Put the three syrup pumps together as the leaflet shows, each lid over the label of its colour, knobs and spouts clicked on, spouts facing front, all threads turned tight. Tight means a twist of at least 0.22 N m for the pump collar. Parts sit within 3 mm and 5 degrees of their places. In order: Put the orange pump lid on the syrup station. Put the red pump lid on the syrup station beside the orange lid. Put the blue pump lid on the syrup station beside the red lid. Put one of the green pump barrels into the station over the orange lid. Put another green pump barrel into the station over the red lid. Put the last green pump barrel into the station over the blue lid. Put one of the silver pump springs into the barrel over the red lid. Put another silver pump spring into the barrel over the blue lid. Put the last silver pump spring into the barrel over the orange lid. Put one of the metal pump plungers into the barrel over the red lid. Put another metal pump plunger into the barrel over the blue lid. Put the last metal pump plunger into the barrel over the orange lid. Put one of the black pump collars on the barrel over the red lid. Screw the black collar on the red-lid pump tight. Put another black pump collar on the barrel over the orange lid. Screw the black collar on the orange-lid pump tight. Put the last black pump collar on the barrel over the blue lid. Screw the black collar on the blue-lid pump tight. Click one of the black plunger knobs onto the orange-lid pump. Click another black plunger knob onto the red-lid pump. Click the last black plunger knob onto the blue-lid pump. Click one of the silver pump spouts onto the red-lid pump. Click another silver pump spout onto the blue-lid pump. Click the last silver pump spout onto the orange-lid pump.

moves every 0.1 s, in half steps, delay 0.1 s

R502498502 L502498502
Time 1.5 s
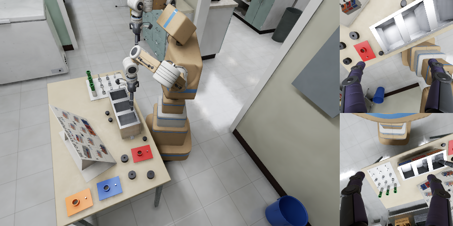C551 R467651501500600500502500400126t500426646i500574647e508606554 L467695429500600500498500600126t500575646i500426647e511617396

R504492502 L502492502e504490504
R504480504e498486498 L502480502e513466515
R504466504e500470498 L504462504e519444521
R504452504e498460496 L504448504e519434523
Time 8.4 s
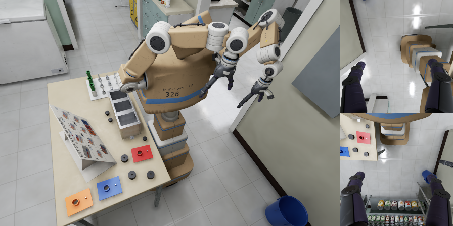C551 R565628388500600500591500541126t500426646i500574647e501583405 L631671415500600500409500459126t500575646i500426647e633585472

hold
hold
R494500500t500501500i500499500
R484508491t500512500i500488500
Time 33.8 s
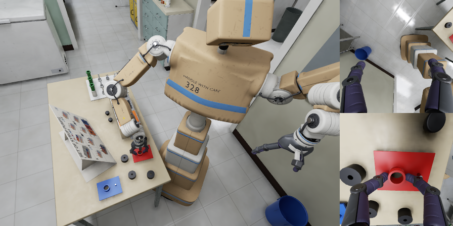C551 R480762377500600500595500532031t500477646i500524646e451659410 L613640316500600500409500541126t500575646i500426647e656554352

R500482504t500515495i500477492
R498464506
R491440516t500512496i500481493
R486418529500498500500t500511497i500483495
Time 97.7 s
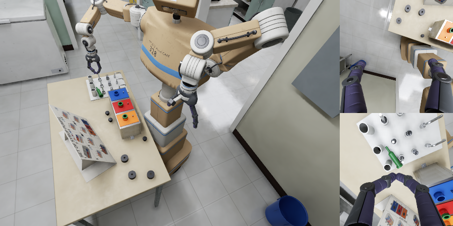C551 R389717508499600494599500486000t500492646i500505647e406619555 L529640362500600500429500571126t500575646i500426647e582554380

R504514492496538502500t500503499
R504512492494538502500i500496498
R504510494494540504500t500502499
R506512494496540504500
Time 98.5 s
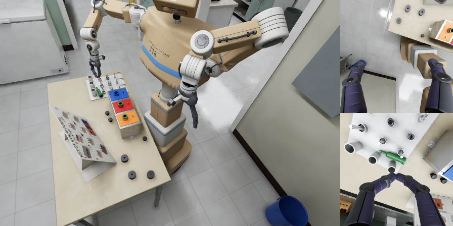C551 R390724505491599490575500434000t500491645i500506646e406622554 L529640362500600500429500571126t500575646i500426647e582554380

R504512492496540504500t500477501i500526501
R506512494498540504500e491504485
R506510494498540504500e491506481
R504510492498538506500t500499499e489506477
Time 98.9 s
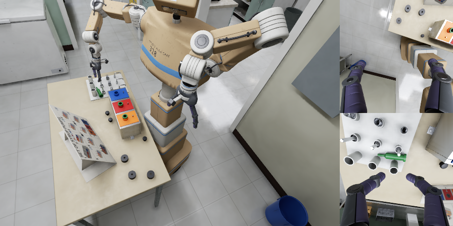C551 R390727504486599491554500416048t500467646i500532647e404623552 L529640362500600500429500571126t500575646i500426647e582554380

R504512494498540506500i500501500
R504510494498538506500
R504510494498538504500t500501500i500499499
R504512492498540504500i500499500
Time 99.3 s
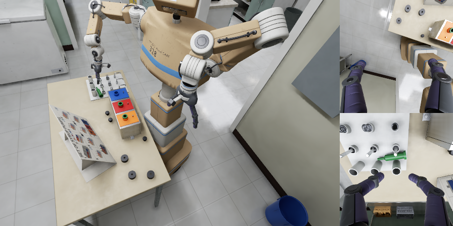C551 R391729502481598494531500405050t500467646i500533647e403624549 L529640362500600500429500571126t500575646i500426647e582554380

R504512492500540504500
R506512492500540506500
R504512494500538506500
R504512494500540506500
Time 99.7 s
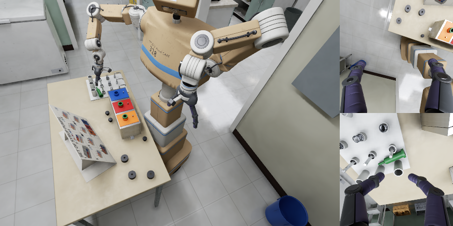C551 R391733501476597500499500400048t500467646i500532647e401629541 L529640362500600500429500571126t500575646i500426647e582554381

R504512492502540504500
R504512492502540504500
R504514492502540504500
R504514492502538506500
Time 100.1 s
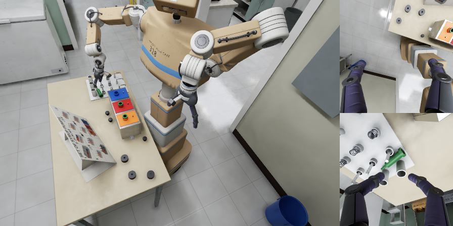C551 R391736499474596508471500404048t500467646i500532647e399633533 L529640362500600500429500571126t500575646i500426647e582554381

R504516492502540506500e497520450
R504516492502540504500e499518450
R503518490502540504500
R505520490504540504500
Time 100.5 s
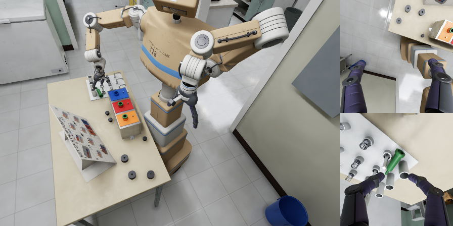C551 R392740498475595517445500417048t500467646i500532647e399637523 L529640362500600500429500571126t500575646i500426647e583554381

R505524490504538504500
R505530490504538504500
R505540490504538504500
R503540490502530502500
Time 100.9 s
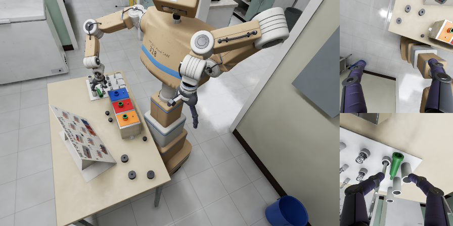C551 R392745496478594525426500433048t500467646i500532647e401642516 L529640362500600500429500571126t500575646i500426647e583554380

R502532494500518502500
R504520496500510502500
R502506498
R502498502500500500500
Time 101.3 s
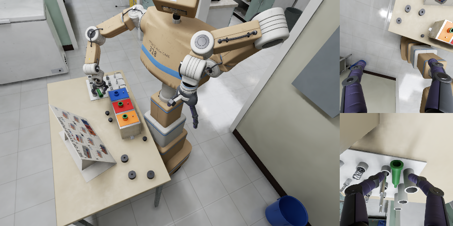C551 R393753494481594530416500446048t500467646i500532647e404648510 L529640362500600500429500571126t500575646i500426647e583554381

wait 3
R500498502
hold
R500498502
R500498502
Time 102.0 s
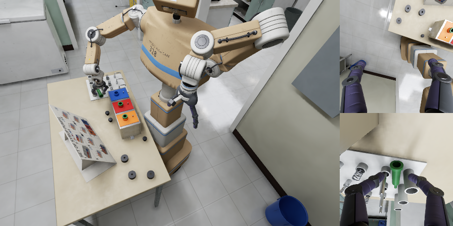C551 R393753494481594530416500446048t500467646i500532647e404648510 L529640362500600500429500571126t500575646i500426647e583554381

hold
hold
R502504500
R502512500
R504518500
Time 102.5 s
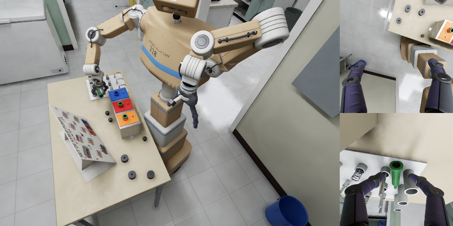C551 R392755495481593530416500446048t500467646i500532647e404649509 L529640362500600500429500571126t500575646i500426647e583554381

R504522500
R502524502
R502524502t500505500i500494499
R502520500
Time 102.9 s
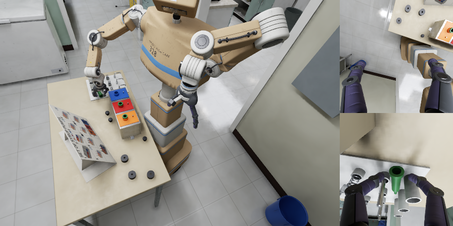C551 R393759494481593530416500446048t500467646i500532647e406651508 L529640362500600500429500571126t500575646i500426647e583554381

R502514500i500495500
Rt500504500i500496500
Rt500504500i500496500
R502498502t500504500i500495500
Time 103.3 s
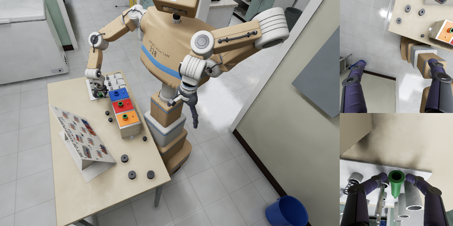C551 R393762494481593530416500446035t500474646i500526646e408654507 L529640362500600500429500571126t500575646i500426647e583554381

Rt500504500i500495500
Rt500504500i500496500
Rt500502500i500499500
Rt500505499i500492498
Rt500510496i500483494
R500494500t500516494i500475490
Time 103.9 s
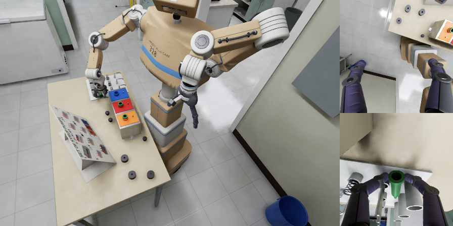C551 R393762494481594530416500446027t500478646i500521646e408654507 L529640362500600500429500571126t500575646i500426647e583554381

R502482500t500518492i500473488
R502466502t500519493i500472488e486478503
R502450502
R502436502
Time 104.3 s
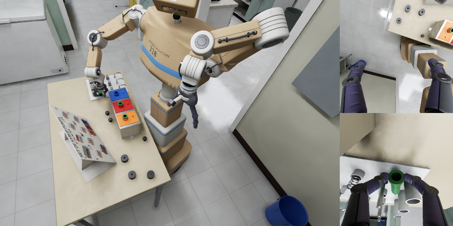C551 R393756494480594529416500446025t500479645i500521646e405649509 L529640362500600500429500571126t500575646i500426647e583554381

R504430502
R506428500498500498500
R514422493492496494500
R525422489485490487500
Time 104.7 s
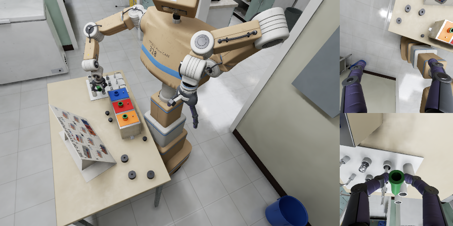C551 R394743494481594528416499445025t500479645i500521646e401643513 L529640362500600500429500571126t500575646i500426647e583554381

R529434488479488483500
R529448488477488481500
R529456488475486481500
R527462489475486481500e501466560
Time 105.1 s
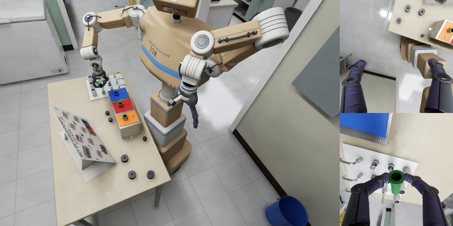C551 R400730491492599509422500437025t500479645i500521646e399633529 L529640362500600500429500571126t500575646i500426647e583554380

R525464489475486479500
R525466489475486477500
R523466491477486477500
R521468491477486477500
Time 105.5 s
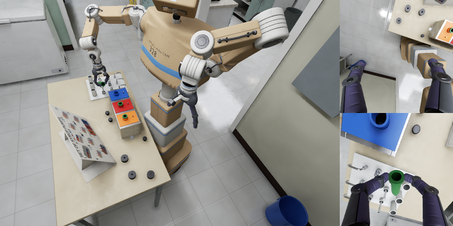C551 R405723488508599492429500429025t500479645i500521646e400628540 L529640362500600500429500571126t500575646i500426647e583554381

R521468491477484477500
R519470491479486477500
R519470491479486477500
R519470491479486475500
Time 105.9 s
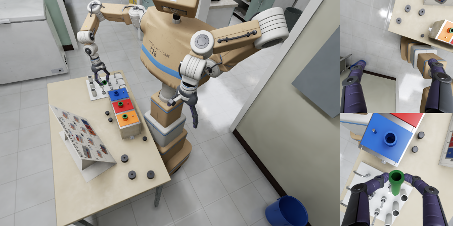C551 R409718486524595481436500423025t500479645i500521646e402626545 L529640362500600500429500571126t500575646i500426647e582554381

R521470489479486473500
R521472489481486473500
R521472491483486475500
R521470491483486473500
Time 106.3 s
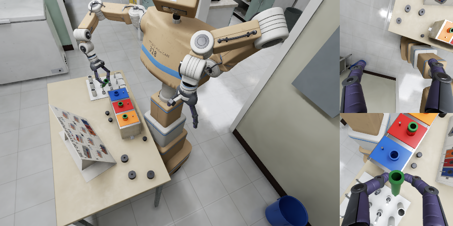C551 R414711483545584471446500416025t500479645i500521646e402625547 L529640362500600500429500571126t500575646i500426647e582554381

R521470489483486473500
R523472487483484473500
R525474487484484471500
R525474487486486471500
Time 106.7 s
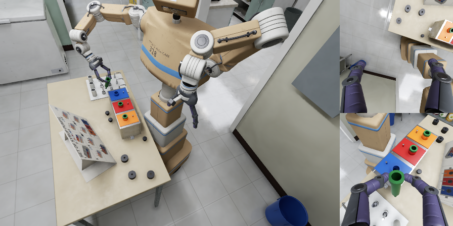C551 R418705481564569468455500411025t500479645i500521646e401627542 L529640362500600500429500571126t500575646i500426647e583554381

R525474485488486471500
R527476485488486471500
R531476484488486471500
R533480484490486471500
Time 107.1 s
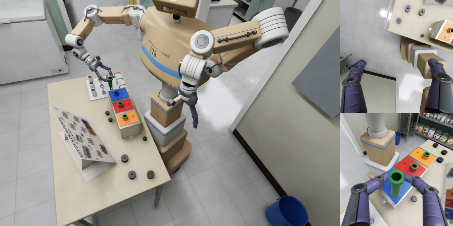C551 R423701478579553469463500407025t500479645i500521646e399629536 L529640362500600500429500571126t500575646i500426647e583554381

R529488484491488477500
R523496487495492484500
R514498495
hold
